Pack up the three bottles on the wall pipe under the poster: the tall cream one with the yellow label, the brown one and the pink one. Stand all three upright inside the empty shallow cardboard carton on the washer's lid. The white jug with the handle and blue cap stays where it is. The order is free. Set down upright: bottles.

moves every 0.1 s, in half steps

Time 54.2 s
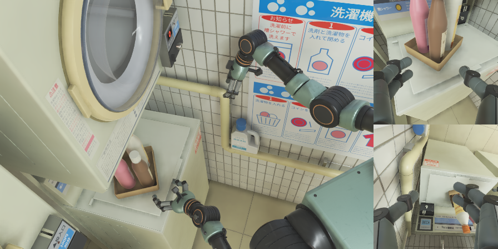C555 R509749458466594503493500400056t500463645i512536646m488536646e580706396 L445796377435546561570504571077t500548645i512454647m488454647e515756270

hold
hold
L502498499
hold
hold
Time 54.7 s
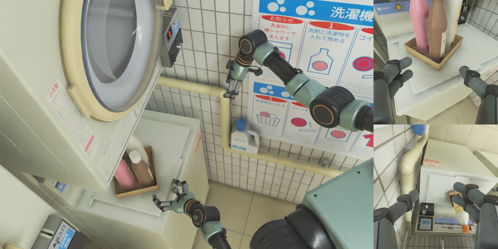C555 R510749457466594503493500400056t500463645i512536646m488536646e581706396 L445796377435546561570504571077t500548645i512454647m488454647e514756270

hold
hold
hold
hold
hold
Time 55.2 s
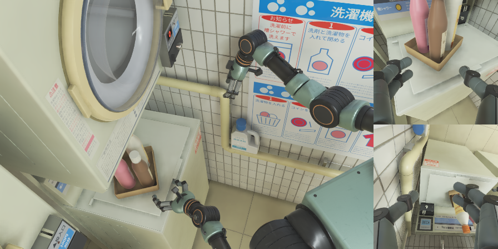C555 R509749457466594503493500400056t500463645i512536646m488536646e581706396 L444796377435546561570504571077t500548645i512454647m488454647e514756270

done
